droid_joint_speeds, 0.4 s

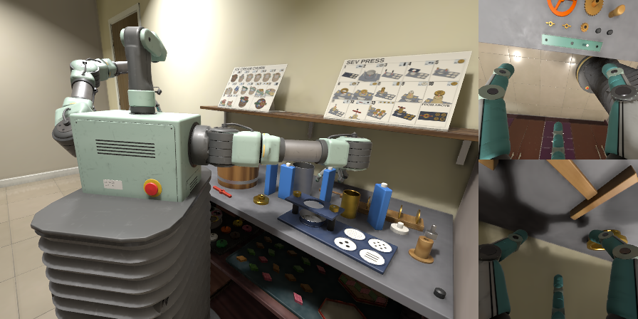R joints 83 86 -90 74 -88 52 83, 518 -657 854, 65 4 -76, 31 90 31, 108, tips 0 -62 147, 53 31 147, -54 31 147. L joints 128 32 -116 63 -105 126 -109, 560 291 1095, 0 0 -100, 0 -100 0, 142, tips 0 82 147, 71 -41 147, -71 -41 147. Torso joints 248. Base. Camera -539 -323 1213, 95 10 -28, 11 -99 4

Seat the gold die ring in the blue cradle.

[0.17, -0.24, -0.11, -0.14, -0.44, 0.58, 0.09, 0.24, 0.000, 0.000, 0.000, 0.000, 0.000, 0.000, 0.000, 0.000, 0.000, 0.00, 0.01, 0.01, 0.02, 0.00, -0.01, 0.02, 0.00, 0.000, 0.000, 0.000, 0.000, 0.000, 0.000, 0.000, 0.000, 0.000, 0.003, 0.000, 0.000, 0.000]
